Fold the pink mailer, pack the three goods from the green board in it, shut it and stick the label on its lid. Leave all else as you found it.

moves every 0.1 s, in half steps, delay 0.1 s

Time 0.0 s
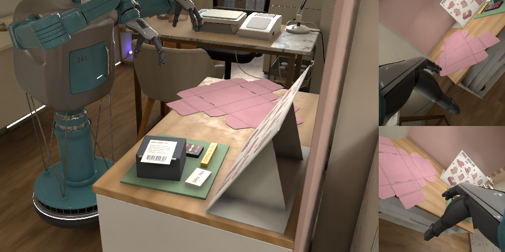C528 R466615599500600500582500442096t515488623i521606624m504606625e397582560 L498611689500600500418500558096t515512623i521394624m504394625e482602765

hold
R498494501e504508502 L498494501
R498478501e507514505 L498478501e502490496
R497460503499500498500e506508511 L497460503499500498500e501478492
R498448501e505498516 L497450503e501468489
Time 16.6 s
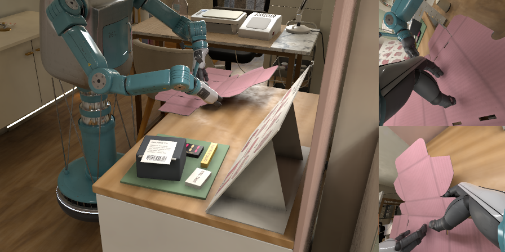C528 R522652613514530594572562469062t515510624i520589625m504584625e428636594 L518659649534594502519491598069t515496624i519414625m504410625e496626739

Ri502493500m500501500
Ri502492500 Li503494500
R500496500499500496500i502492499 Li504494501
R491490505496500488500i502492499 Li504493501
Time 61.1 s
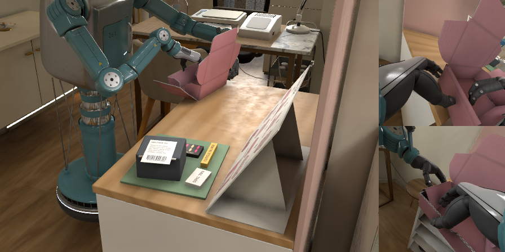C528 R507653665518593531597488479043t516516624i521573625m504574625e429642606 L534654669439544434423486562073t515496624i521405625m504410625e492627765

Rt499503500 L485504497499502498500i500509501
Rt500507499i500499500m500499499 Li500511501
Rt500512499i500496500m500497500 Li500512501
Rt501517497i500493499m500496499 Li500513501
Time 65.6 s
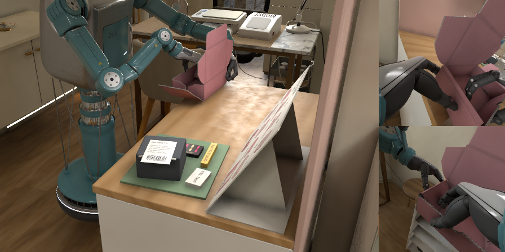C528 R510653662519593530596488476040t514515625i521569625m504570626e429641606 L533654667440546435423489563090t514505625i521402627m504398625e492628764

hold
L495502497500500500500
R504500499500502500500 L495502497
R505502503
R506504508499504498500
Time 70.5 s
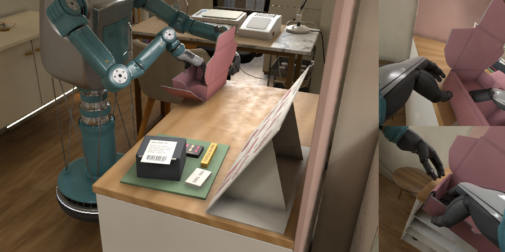C528 R510660666514597517593493463035t516520625i521570625m504570624e433642617 L537651673449547428415486551039t515481624i521427625m504428625e491623774

L461462522526512497500t500501500i500501500m499500500
L471468516519526482500t500496500i500504500m500502500
L485472507512542467500t500502501i500499501m500499501
L493474501506554457500m500499500
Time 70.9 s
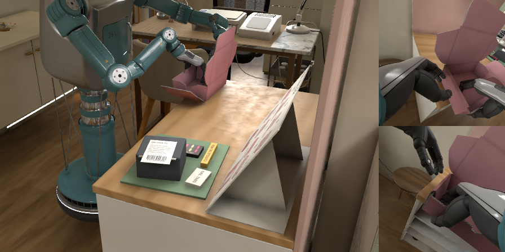C528 R510660666514597517593493463035t516520625i521570625m505570624e433642617 L529644678446562443420483558033t515477624i521430625m504429625e493616777

L494472499503556453500i500498500
L495478494502556452500
L496488485498554453500
L498498476492554452500
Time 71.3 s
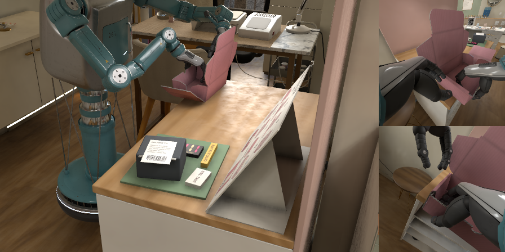C528 R510660666514597517593493463035t516520625i521570625m505570624e433642617 L528640678450579464444503583036t515479625i521428625m504428625e496615773

L498502473489554452500
L498506468486552452500
L499510467485552453500
L501518466481552454500e508508460
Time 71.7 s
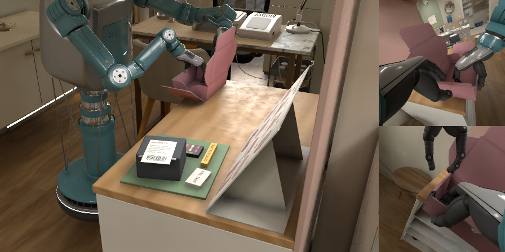C528 R510660666514597517593493463035t516520625i521570625m505570624e433642617 L528641672471592473490525596036t515479625i521428625m504428625e499617762

L504532463475552456500
L505536465484544464500
L500528474508526475500
L496518483530510483500
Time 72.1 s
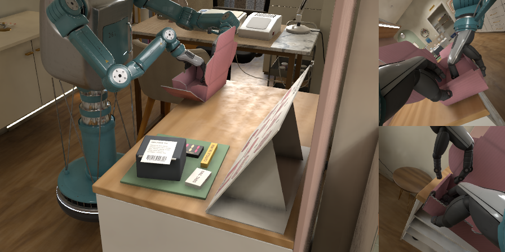C528 R510660666514597517593493463035t516520625i521570625m505570624e433642617 L529647665488594469531533589036t515479625i521428625m504428625e501618753

L496518488543504483500
L497526490546504483500
L498536491537502485500
L501536494525500490500
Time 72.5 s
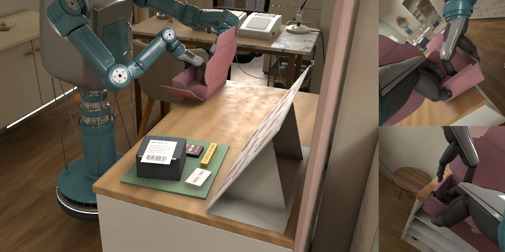C528 R510660666514597517593493463035t516520625i521570625m505570624e433642617 L528651663498600495537506593036t515479625i521428625m504428625e504613746

L500520497512498496500
hold
L500500500500500500500
hold
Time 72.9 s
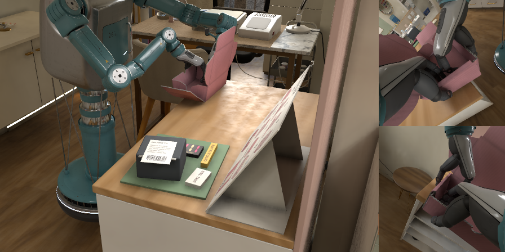C528 R510660666514597517593493463035t516520625i521570625m505570624e433642617 L528655663503600506536493593036t515479625i521428625m504428625e504612743

L504508499496500501500t500494500i500505500m500505500
L511522501490500503500
L514526504488498504500t500499500i500505500m500505500
L508514504i500505500m500505500
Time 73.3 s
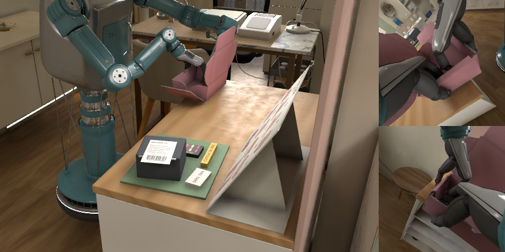C528 R510660666514597517593493463035t516520625i521570625m505570624e433642617 L530659663501600501536499593028t515476625i521433625m504433625e503615744

L505504503498500501500i500505500m500505500
L504500505i500505500m500505500
L504502505498500501500i500505500m501500500
L504500507494500502500t500498500i500501500m500501500
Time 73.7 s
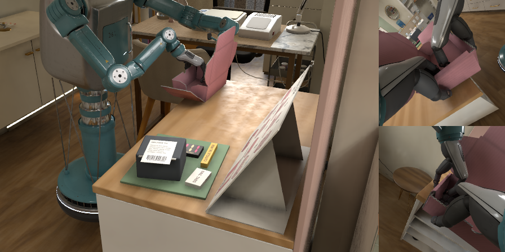C528 R510660666514597517593493463035t516520625i521570625m505570624e433642617 L530659664500600500536500593026t515477625i521437626m504436626e503615744

L504500507490500503500t501490498i500504498m500503498
L504500507490500503500t502480495i499511496m500507497
L505500506491500505500t503472491i499518493m500511496
L506498508491500505500t502476491i499518493m500510496
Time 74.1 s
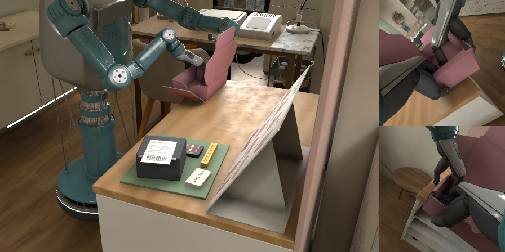C528 R510660666514597517593493463035t516520625i521570625m505570624e433642617 L531659665497600493536508593011t516466622i521441624m504439624e502617747

L504498505491500502500t502478491i499518493m500510496
Lt502480492i499517493m501510497
hold
L502498499498500501500t502479491i500518492m501510496
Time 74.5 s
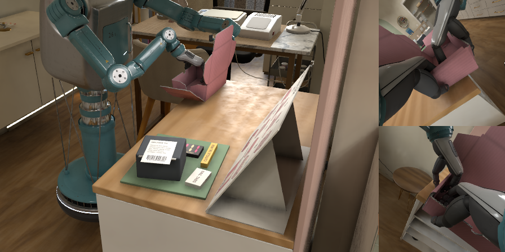C528 R510660666514597517593493463035t515520625i521570625m505570624e433642617 L531659666496599489536511593005t516463622i520444624m504442624e501618748

L502498499t502478491m500510496
hold
R493506501501500504500t500508499i500496500m500498501
R483484501501500502500t501519496i500490498m500495500 Lt501476490i493516493
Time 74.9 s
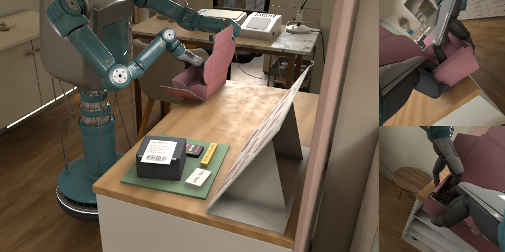C528 R510660666514598517593493463035t515520625i521570625m505570624e433642617 L531659666496599488536512593004t517464622i526446624m504443625e501618748

R477456501t502528492i500483495m500490498
R480430498t502526490i499484494m500491497
R483422495t502519493i499488496m500492498 L503500500500498500500
R489432493500498500500t501508497m500494499e527476498 L507502499t505477490i503519492
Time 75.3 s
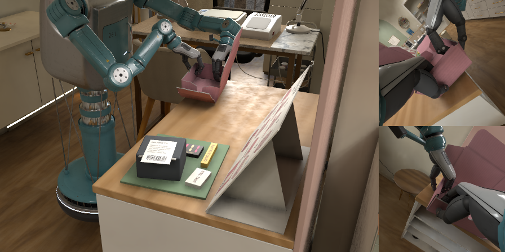C528 R506650665514597518593494463000t517545618i520558623m505561622e435641616 L531658665496599488536513592003t515462622i516444624m504444624e502617748

R501516502500500500500t500503499i500484494m500493498e494504499 L501504502500500500500
Rt500502500i500479492m500489496 Lt500479491i500520491
Rt500507498i500484494m500492498 Lt497477490
Rt501513495i499488495m500496499
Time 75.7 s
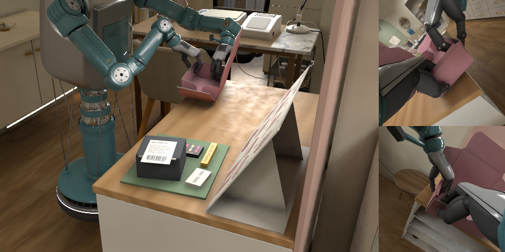C528 R506650665514597518593493463000t517542620i522555623m504557623e435640617 L531658665495599488536513593003t517463623i520444625m504445624e502617748

Rt501515494i498487495m500495499
R498490501t501511497i499488496m500496499 L503502500
R493452495500498500500t501509498i499489496 L509504498
R491424489497488500500t501509497i499486494m500494498e536462478 L515506496502498499500
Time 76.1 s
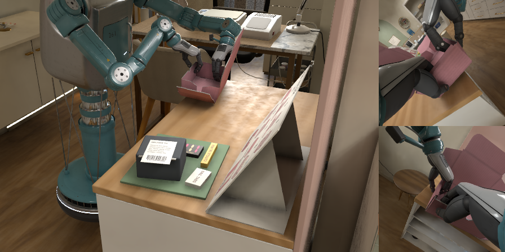C528 R506648665514597517593493463000t517544621i521557625m504558625e436640617 L531658665495599488536513592003t516463622i517444625m504445624e502617748

R502438477494462502500t500510495i498482491m500491496e539434424 L523510497503496497500
R515462467491438505500t501511494i499480491m501488495e527418390 L533514499503494497500t500479490i502520491
R521472460492426506500t501510494i501478490m501488494e511428403 L537516498503492497500
R523474458492424506500e506444431 L536516499503492497500
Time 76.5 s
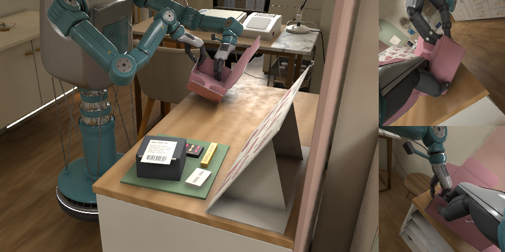C528 R508639660506599516600495494000t517551618i518562626m504560626e442629604 L534657663495599488534513593002t524460621i525442626m504444624e502616745

R526476456491424505500 L533518502503494497500i492520491
R529476463491424502500t499509495 L533520502
R531480490492428496500i497476490 L529520504505496496500
R531484522494430492500 L525520505505496496500
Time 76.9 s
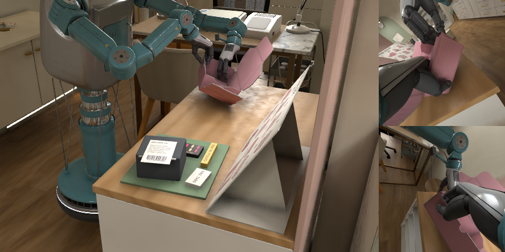C528 R515638652494600507586501552000t521551618i523564626m504555623e445617594 L539657661494599487530514594001t527460621i528441626m504447623e503614740

R527488540495430491500
R525492547497432490500t496512494m500499500
R523498551498436488500t494516492i498480492m500500501 L505518503
R525506552498444488500t492516492i498482492 Lt494477490i493517493
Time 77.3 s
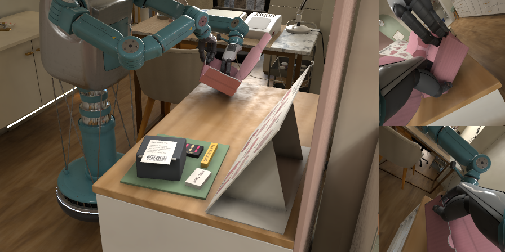C528 R519638659496600501558501582000t529544621i522557624m505550621e451612601 L541657662495599488530513595002t525463622i527445625m504448623e504614739

R526516548498464491500t490520491i499482493m500497499
R525522537501482494500 L500514497502500499500t498473488i496513494m500503499
R516518520
R509510511t482522492i497495498m500498500 L499512496
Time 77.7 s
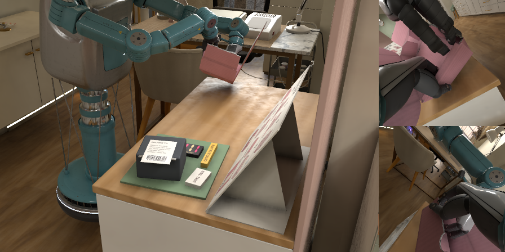C528 R524640667499600500539501592000t539543619i522541619m505548621e457609612 L542658662497599488529513595003t521466623i522447624m504449622e504614739

hold
Lt501472487i498511495m501502499
Ri499495498m500499500
R506506498500500500500t483516494
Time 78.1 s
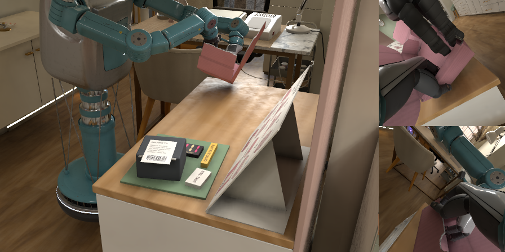C528 R524641668500600500539500592000t537548619i521544620m505547621e457609612 L542658663497599488529513595004t521466623i522447624m504448623e504614740

R502508496499508496500t482513496i499496499m500501501
R499510496501514492500t481512497i499497499
R496512493502520490500t481510497i499498499 Lt502471487i498511496
R494512489504522489500t482509498m500501501
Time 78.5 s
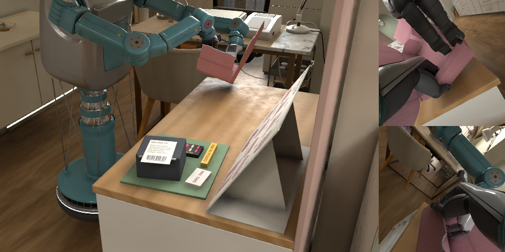C528 R522641667504600500548498588000t536547620i521545622m505547622e454613608 L542658662497599488529513595004t521466623i522447624m505447623e504614739

R491514489506524485500 Lt503470486
R490514490507524484500t483508498i500498499
R490516490507526484500
R488516492510526484500
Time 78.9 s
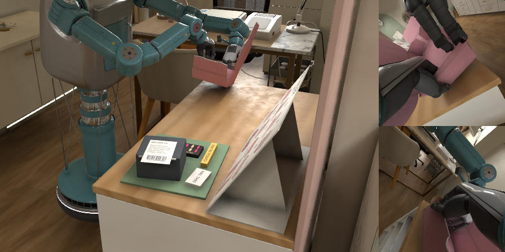C528 R520644665514599504562488577000t534546620i520546622m505548622e447621601 L542658662497599488530512595004t521464623i521445625m505446623e504614739

R487516493510526484500t483507498i500498499m500501500 Lt504472486i499513494m500506498
R488516494510526484500
R489516496511526486500
R489516496511526488500
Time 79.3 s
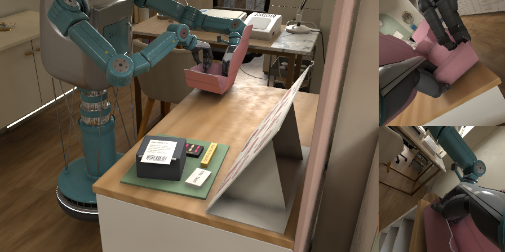C528 R518647664525597507573477565000t534547620i521547622m505549622e440627598 L542659662497599488530512595004t520463623i522445625m504444624e503614739

R487516497510524490500 Lt506473486m500508496
R489514499510524490500
R490512500509524492500
R493510501507520496500
